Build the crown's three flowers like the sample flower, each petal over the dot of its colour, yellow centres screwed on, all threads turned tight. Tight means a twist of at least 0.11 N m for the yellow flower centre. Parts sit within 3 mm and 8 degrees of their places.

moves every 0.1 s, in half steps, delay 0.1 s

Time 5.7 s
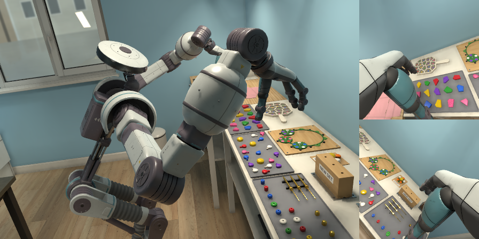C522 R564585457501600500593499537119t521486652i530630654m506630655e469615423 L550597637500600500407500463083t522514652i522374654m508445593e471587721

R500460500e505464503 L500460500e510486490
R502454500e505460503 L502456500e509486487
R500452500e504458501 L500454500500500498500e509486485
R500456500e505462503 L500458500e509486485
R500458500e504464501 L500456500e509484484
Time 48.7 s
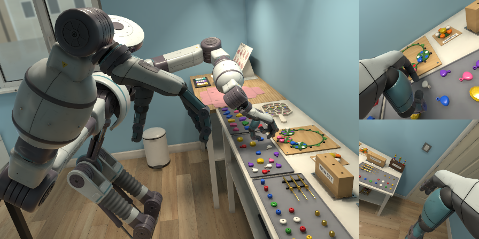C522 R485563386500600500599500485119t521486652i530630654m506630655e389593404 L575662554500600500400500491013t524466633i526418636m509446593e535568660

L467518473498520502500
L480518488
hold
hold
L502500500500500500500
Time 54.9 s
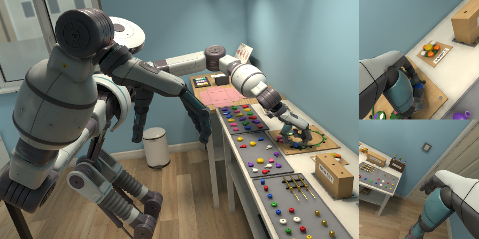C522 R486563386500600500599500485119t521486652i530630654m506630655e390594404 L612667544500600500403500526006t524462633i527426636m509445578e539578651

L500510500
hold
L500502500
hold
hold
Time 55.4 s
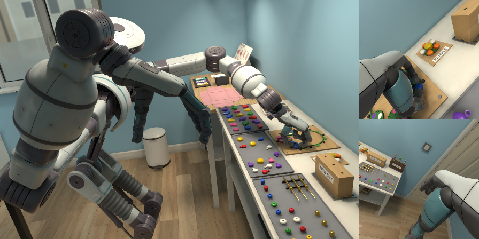C522 R486563386500600500599500485119t521486652i530630654m506630655e390594404 L612669544500600500403500526006t524462633i527426636m509445578e539579651

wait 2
Lt501494498i501505498
L500502500t500498499i500502499
Lt500501500i500499500
L500502500
Lt500502500
Li500498500
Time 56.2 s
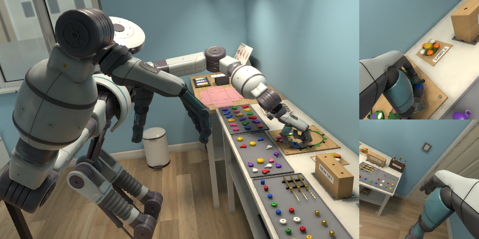C522 R486563386500600500599500485119t521486652i530630654m506630655e390594404 L612669544500600500403500526007t524463633i527426635m509445578e539579651

Lt500504500i499496500
Li499491500m500501504
Lt500501500i499491500m500500507
Lt500499500i499494500m500500507
Lm500500508
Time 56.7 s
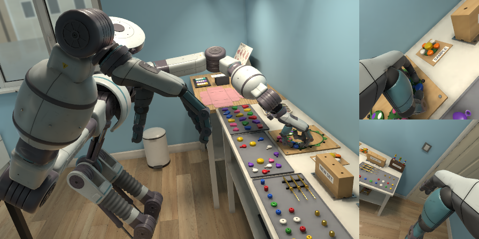C522 R486563386500600500599500485119t521486652i530630654m506630655e390594404 L612669544500600500403500526014t524466633i526418635m509445582e539579651

L500500500m500500507
L500490500m500500506
L498480500500502502500t500501500e500482498
L485468491500514502500i500501500
L467464479500530500500
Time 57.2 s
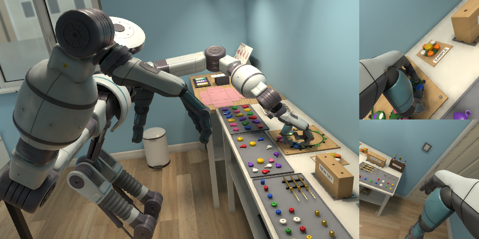C522 R486563386500600500599500485119t521486652i530630654m506630655e390594404 L612667544500600500404500527014t524465633i525416635m509445592e539578651

L450470465500548500500i500502500
L435486456500562500500i500501500e495488515
L425498448500572502500
L421498445500576502500
L419504445499576504500
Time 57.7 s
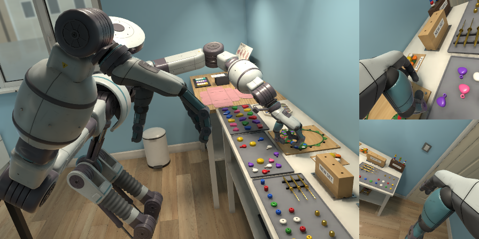C522 R485563386500600500599500485119t521486652i530630654m506630655e389594404 L598661535501600501425500566014t524466633i526418635m509445593e537574655

L421500445498576502500
L423500446498576502500
L423502446499574504500
L421502445499576504500e508558461
L419502445499578504500e509556447
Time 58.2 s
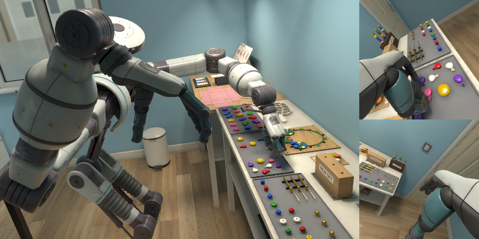C522 R486563386500600500599500485119t521486652i530630654m506630655e389594404 L578661521501600501483499599014t524466633i526418635m509445593e539583651

L423508446499574504500e509556434
L428520451500566502500e506554432
L442526462500552502500e502546441
L460524474500538502500e499534455
L478520485500522502500e500520471
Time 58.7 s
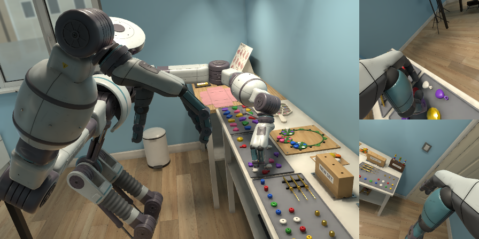C522 R486563386500600500599500485119t521486652i530630654m506630655e390594404 L559664508501600500543500590014t524466633i526418635m509445593e540596636

hold
hold
hold
hold
hold
L498506502
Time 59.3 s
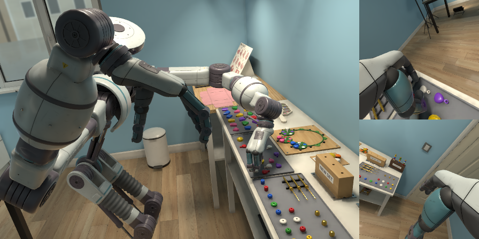C522 R486563386500600500599500485119t521486652i530630654m506630655e390594404 L557667506500600500552500586014t524466633i526418635m509445593e540598633

L495512503
L497520504
L500522502t500499500i500502500
L500520500t500496500i501505500
L500512500
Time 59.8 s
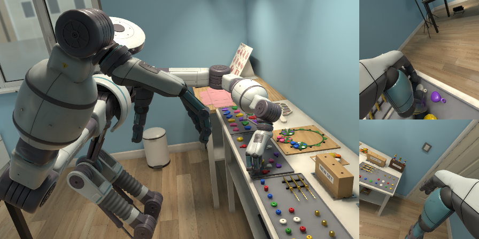C522 R486563386500600500599500485119t521486652i530630654m506630655e390594404 L556671507500600500552500586013t524466633i526419635m509445593e540601633

L500506500t500496500i501505500
Li500505500
Li500505500
Lt500503500i499500500
Lt500500499i500501499m500500499
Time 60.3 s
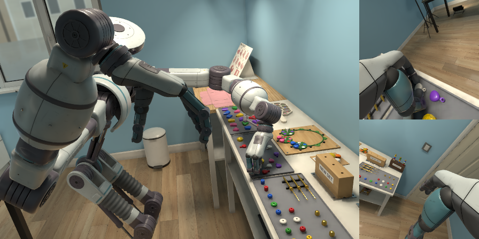C522 R486563386500600500599500485119t521486652i530630654m506630655e390594404 L556672507500600500552500586006t524462633i527426636m509445593e540602633

Lt500498499i500502499m500500496
Lt501496499i501504499
Lm500500496
Lt500495499i501505499m500500496
Li501505498m500500496
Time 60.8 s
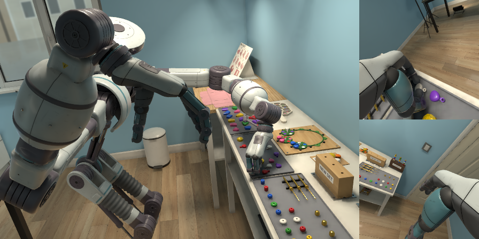C522 R486563386500600500599500485119t521486652i530630654m506630655e390594404 L556672507500600500552500586006t524462633i527426635m509445588e540602633

L500500500t500493498i501506497m500500496
L500492500i501507497m500500496
L504482501t501492497m500500496
L520468510502498500500
L543462521i501508496m500499497e502476509
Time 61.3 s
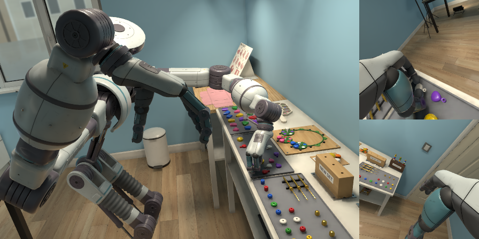C522 R486563386500600500599500485119t521486652i530630654m506630655e390594404 L557670507500600500552500586006t524462634i527426636m509445581e540601633

L571460535500496500500e502478513
L589464544e499484514
L604476553500496500500e500492508
L607490554500496500500
L611498555500494500500
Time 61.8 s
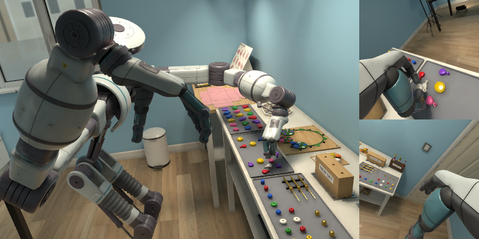C522 R486563386500600500599500485119t521486652i530630654m506630655e390594404 L578661518500600500549500587006t524462634i527426636m509444579e540597636

L609500555e502500478
L609500555502496498500e503494466
L608498552502496498500e501496455
L602504551502494498500e500500447
L591510545e496500436
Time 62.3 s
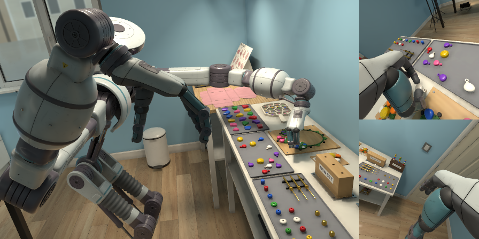C522 R486563386500600500599500485119t521486652i530630654m506630655e390594404 L606661533499600499545501589006t524462634i527426636m509444579e541598629

L571516535
L547522522502498498500
L525520509
L508514502
L500508500
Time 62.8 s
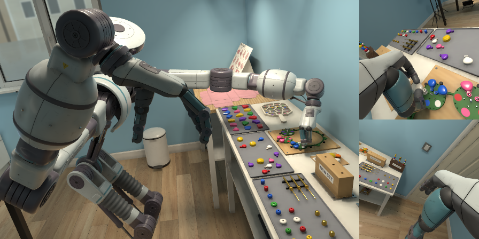C522 R486563386500600500599500485119t521486652i530630654m506630655e390594404 L620665540499600500543501590006t524462634i527426636m509444579e540600614

L500506500
L500504500500500498500
hold
hold
hold
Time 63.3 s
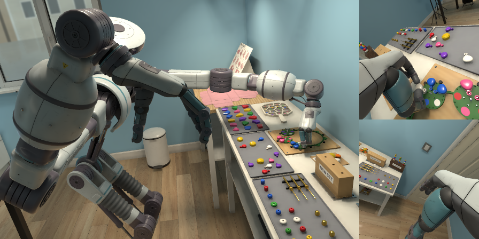C522 R486563386500600500599500485119t521486652i530630654m506630655e390594404 L620666540500600500543500590006t524462634i527426636m509444579e540600615

hold
L500502498
L500504498500498500500
L500508498
L502508500
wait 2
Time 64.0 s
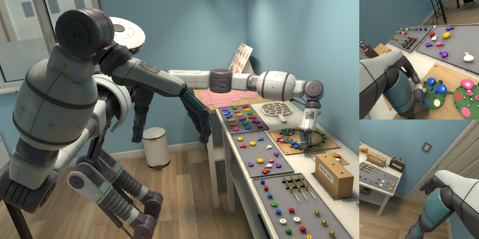C522 R486563386500600500599500485119t521486652i530630654m506630655e390594404 L620667539500600500543500590006t524462634i527426636m509444579e540601614

hold
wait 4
L500500502
hold
L500500502
hold
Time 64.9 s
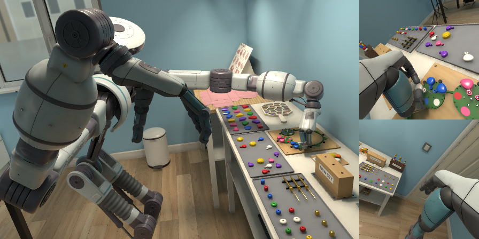C522 R486563386500600500599500485119t521486652i530630654m506630655e390594404 L620667540500600500543500590006t524462634i527426636m509444579e540601614

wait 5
L500502500
hold
L500506500
L500508500
hold
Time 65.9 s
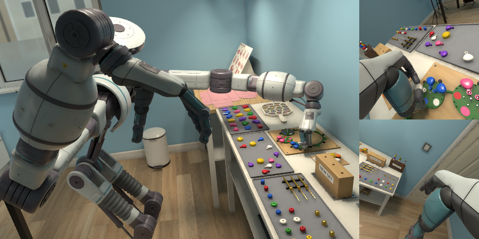C522 R486563386500600500599500485119t521486652i530630654m506630655e390594404 L620668540500600500543500590006t524462634i527426636m509444579e540601614

L500502500
hold
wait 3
L500502500t501494498i501506497
Lt500498499i500502499
L500504500t500501500i500499500
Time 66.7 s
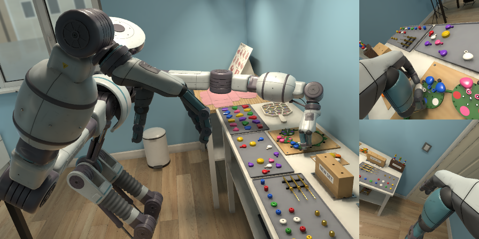C522 R486563386500600500599500485119t521486652i530630654m506630655e390594404 L620669540500600500543500590006t524462634i527426636m509444579e539602614

hold
Lt500502500i500498500
hold
Lt500504500i499497500
Lt500504500i499494500m500501506
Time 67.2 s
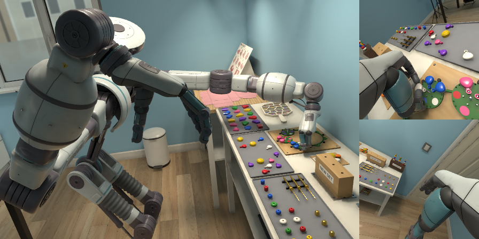C522 R486563386500600500599500485119t521486652i530630654m506630655e390594404 L620669540500600500543500590009t524464634i527425636m509444579e539602614

Lt500502500m500502509
Lt500499500m500502509
Li500499499m499500507
L500498500m499499505
L500490500
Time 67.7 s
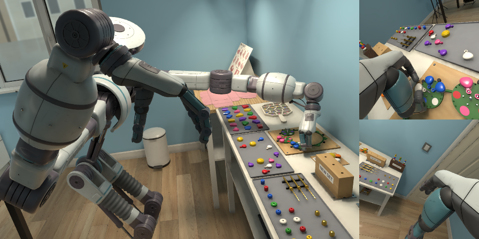C522 R486563386500600500599500485119t521486652i530630654m506630655e390594404 L620669540500600500543500590012t524466633i526419636m509446589e539602614

L498478500i500499500m500500502
L486468489500504500500
L470464476500510500500
L449472459500518500500e504484513
L435484450500522502500t500501500e500488510
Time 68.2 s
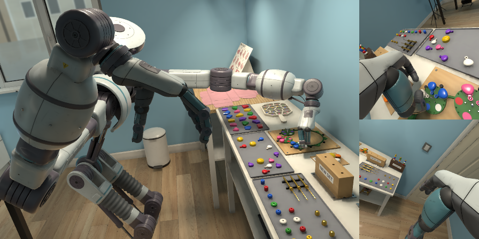C522 R486563386500600500599500485119t521486652i530630654m506630655e390594404 L617663537500600500545500589013t524465633i526418635m508446593e540599617

L424494442500524502500e500496502
L420498439500526502500e500502492
L421500437500528502500e498504481
L421502437500526502500e496504479
L426510442498524502500e499508473
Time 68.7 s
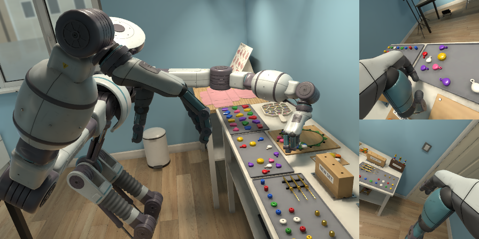C522 R486563386500600500599500485119t521486652i530630654m506630655e390594404 L598661523500600501564499577013t524466633i526418635m508446593e540598617

L433520450498522502500
L451528462500518502500
L467524473500512500500
L482516486
hold
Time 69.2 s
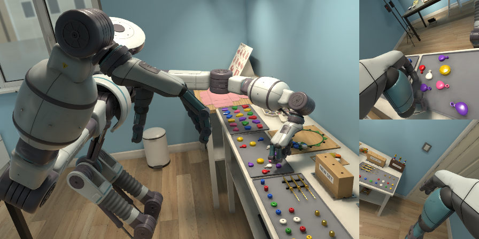C522 R486563386500600500599500485119t521486652i530630654m506630655e390594404 L583666510500600500577500564014t524466633i526418635m508446593e539601611

hold
hold
hold
hold
L498506502500506500500
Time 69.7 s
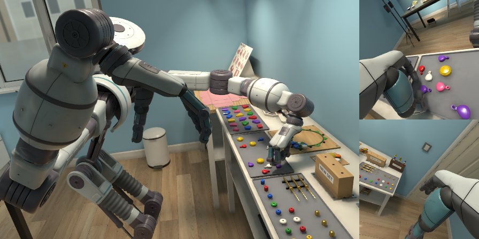C522 R486563386500600500599500485119t521486652i530630654m506630655e390594404 L582667510500600500577500564014t524466633i526418635m508446593e539602611

L495512505500510500500
L495520503
L500522502t500498500i500502500
L500520500t500495500i500505500
L500514500
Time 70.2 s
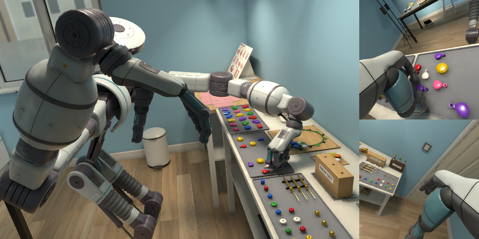C522 R486563386500600500599500485119t521486652i530630654m506630655e390594404 L581671511500600500580500560012t524465633i526419635m508446593e539604610

L500508500500502500500i501505500
Li501505500
Lt500502500i500502500
L500500500t501501499i500501499m500500499
Lt501499498i500502498m500500497
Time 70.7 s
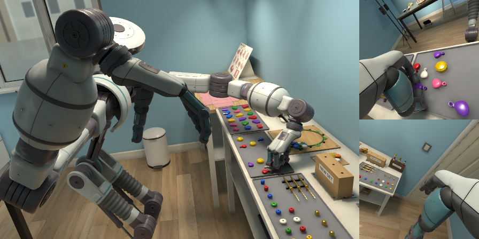C522 R486563386500600500599500485119t521486652i530630654m506630655e390594404 L581672511500600500580500560007t524463634i527424636m508446593e538605609

Lt501496499i501504499m500501496
Lm500500496
Lm500500496
Lt500495498i500505498m500500496
Lt500494498m500500496
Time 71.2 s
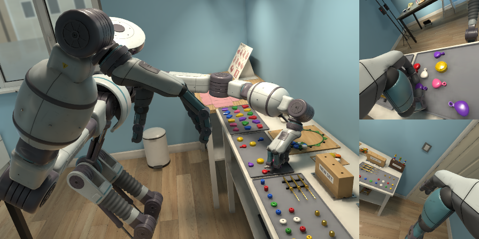C522 R485563386500600500599500485119t521486652i530630654m506630655e390594404 L581672511500600500580500560006t524462633i527426635m508446587e538605609

Li501506498m500500497
Lt500493497m500499497
L500496500i501507497m500499497
L500486500e504486499
L503474507500490500500t501492497m500499497
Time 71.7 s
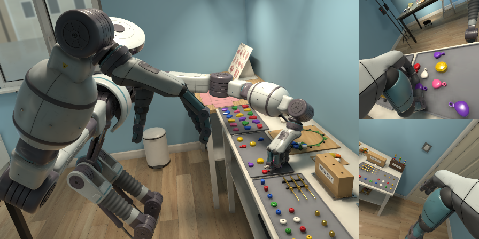C522 R486563386500600500599500485119t521486652i530630654m506630655e390594404 L581672511500600500580500560006t524462633i527426636m508445582e538605609

L507466516500474500500
L512462531500456500500
L516458544500436500500e509472620
L520468555500422500500e503466639
L520482561498414500500e496464640
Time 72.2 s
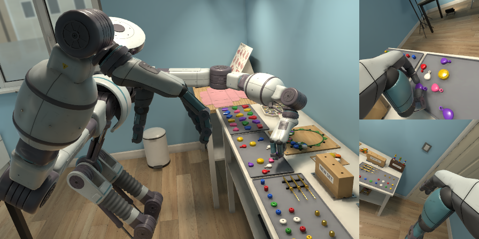C522 R486563386500600500599500485119t521486652i530630654m506630655e390594404 L584663518500600502553499585006t524462633i527426636m508444579e540599626

L519496559498414500500e489462628
L520498555496418499500e487450606
L518500551496424499500
L515498546498430500500
L514500544500436498500
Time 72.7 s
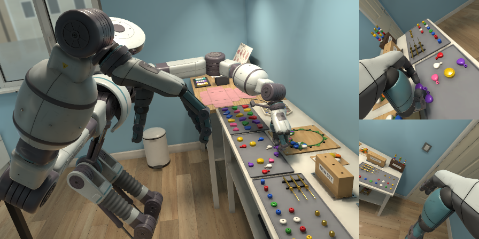C522 R486563386500600500599500485119t521486652i530630654m506630655e390594404 L589661532499600500482499598006t524462633i527426636m508444579e538587655

L514500542500438498500e488432530
L515500540498440498500e488454528
L515498538498440500500e491478523
L514502542500438500500e492486521
L517498546502432498500
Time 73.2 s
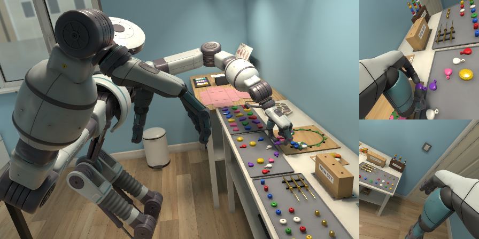C522 R485563386500600500599500485119t521486652i530630654m506630655e390594404 L592661543499600499433500574006t524462633i527426636m508444579e535574664

L518498551502424498500
L520502555502416500500e500500500
L521500557502412498500e505500487
L521498557502412498500e509500473
L521502559504410499500e511500467
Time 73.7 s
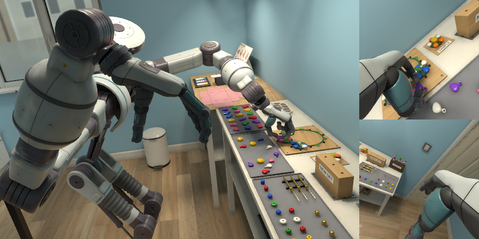C522 R486563386500600500599500485119t521486652i530630654m506630655e390594404 L597661557499600499401500511006t524462633i527426636m508444579e534573666

L523498560504410499500e512500460
L521496557504410501500e513502454
L519504559504410501500e513510456
L521502557504410501500e513516454
L521502559504410501500e513522454
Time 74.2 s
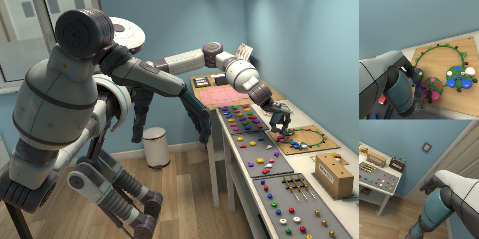C522 R485563386500600500599500485119t521486652i530630654m506630655e390594404 L603661573501600499424500435006t524462633i527426636m508444579e537575658

L519502559504410503500e510524459
L518502555504416503500e510528461
L515508548504426503500e507516463
L511518537504444503500e507512467
L507518524502462500500e505502473
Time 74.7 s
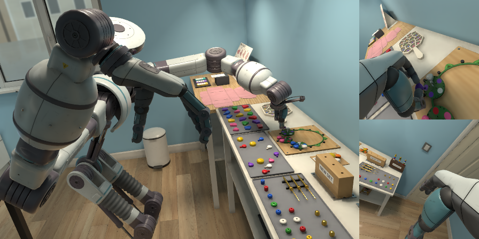C522 R486563386500600500599500485119t521486652i530630654m506630655e390594404 L608662587501600499487500401006t524462633i527426636m508444579e539580650

L502522513502480502500e504498478
L501514504e503492484
L498510500e502494490
L500504500500500500500
hold
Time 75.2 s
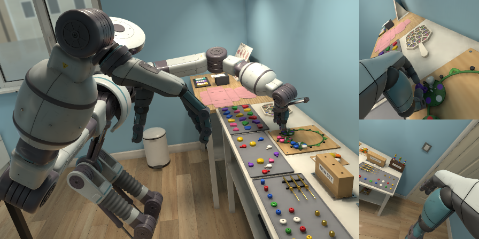C522 R486563386500600500599500485119t521486652i530630654m506630655e390594404 L609666589500600500500500400006t524462633i527426636m508444579e540580645

hold
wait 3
L498502498
L498504498
L500506498
L500506500
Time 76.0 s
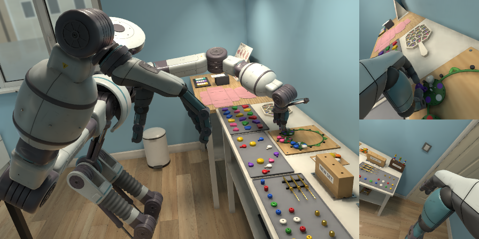C522 R486563386500600500599500485119t521486652i530630654m506630655e390594404 L608667589500600500500500400006t524462633i527426636m508444579e540580645

L500504500
hold
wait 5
L500502502
hold
L500506502
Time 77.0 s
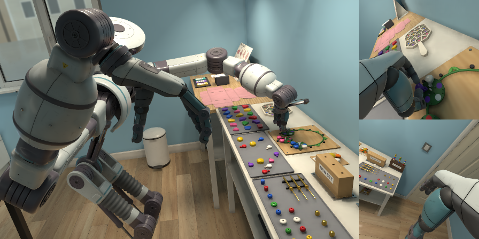C522 R486563386500600500599500485119t521486652i530630654m506630655e390594404 L609668589500600500500500400006t524462633i527426636m508444579e540580645

L500508500
L500508500
hold
hold
hold
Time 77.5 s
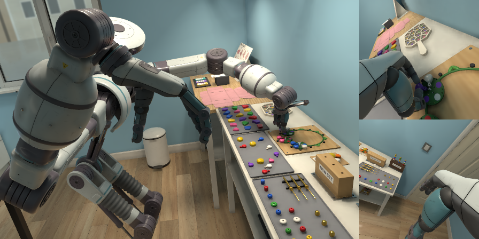C522 R486563386500600500599500485119t521486652i530630654m506630655e390594404 L608669589500600500500500400006t524462633i527426636m508444579e540581645

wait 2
Lt501495498i501506497
L500502500t500498499i500502499
Lt500501500i500499500
L500502500
Lt500502500i500498500
Lt500503500i499496500m500501503
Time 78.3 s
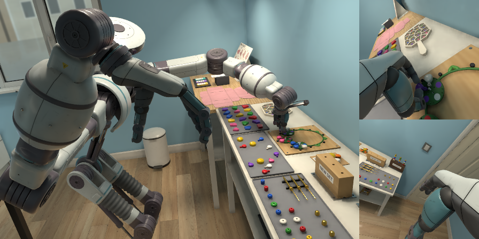C522 R486563386500600500599500485119t521486652i530630654m506630655e390594404 L609670589500600500500500400007t524462633i527425636m508444579e540582645

Lt500504500i499494500m500501508
Lt500502500m500502509
Lm500501509
Lt500499500
Lm500499504
